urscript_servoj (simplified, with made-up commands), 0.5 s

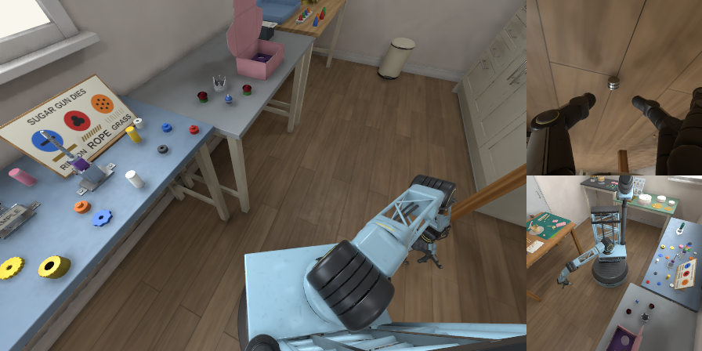R joints 58 97 -26 57 17 40 35, 200 -700 78, -34 6 -94, -30 -95 5, 63, tips 0 -44 176, 30 125 156, 0 42 178, -30 125 157. Torso joints 160. Base. Camera 13 195 1302, 58 -7 -81, -11 -99 0
servoj([1.0180, 1.6960, -0.4521, 1.0017, 0.3010, 0.7016, 0.6140])
rq_move(150)
set_thumb([0.000, -0.044, 0.176])
set_index([0.030, 0.125, 0.156])
set_middle([0.000, 0.042, 0.178])
set_ring([-0.030, 0.125, 0.157])
set_torso([0.160])
set_base([0.000, 0.000, 0.0000])

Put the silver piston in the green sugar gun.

servoj([1.0333, 1.7802, -0.4627, 0.8893, 0.3029, 0.7246, 0.6518])
rq_move(173)
set_thumb([0.000, -0.037, 0.176])
set_middle([0.000, 0.034, 0.178])
set_base([0.000, 0.000, 0.0001])
